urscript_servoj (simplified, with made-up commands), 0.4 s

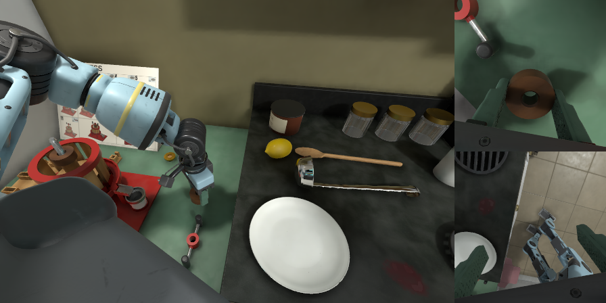R joints 139 58 -75 117 -57 115 -72, 349 -277 1225, 0 0 -100, -64 -76 -1, 110. L joints -49 127 40 113 -92 55 33, 428 318 851, 0 0 -100, 39 92 0, 52. Torso joints 450. Base. Head 33 43. Camera 158 45 1369, 61 40 -68, 54 -84 0
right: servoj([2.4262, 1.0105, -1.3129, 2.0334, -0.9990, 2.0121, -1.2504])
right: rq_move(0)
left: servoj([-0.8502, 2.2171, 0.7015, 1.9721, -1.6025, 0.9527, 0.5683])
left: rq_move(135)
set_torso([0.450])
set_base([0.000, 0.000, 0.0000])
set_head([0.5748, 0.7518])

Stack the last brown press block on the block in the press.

right: servoj([2.4207, 1.0124, -1.3157, 2.0358, -1.0025, 2.0088, -1.2525])
left: servoj([-0.6141, 1.9846, 0.7017, 2.0876, -1.5262, 1.1863, 0.4236])
left: rq_move(158)
set_torso([0.451])
set_base([0.000, 0.000, -0.0001])
